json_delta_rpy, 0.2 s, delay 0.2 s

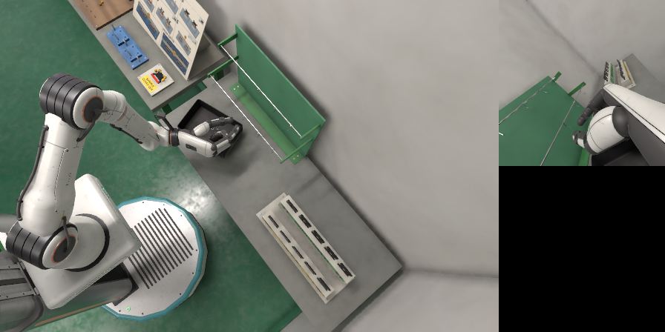R 665 53 162, 99 -1 -15, -1 -100 1, 4, tips 21 48 176, 23 85 178, 8 62 105, -14 57 94, -30 55 85. Base. Camera 434 -340 1186, 18 22 -96, 79 -61 0

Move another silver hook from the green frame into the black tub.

{"arm": {"position": {"x": 13.9, "y": -3.2, "z": 1.0}, "rotation": {"roll": 0.7, "pitch": 0.1, "yaw": 0.0}, "grip": 0.02}}
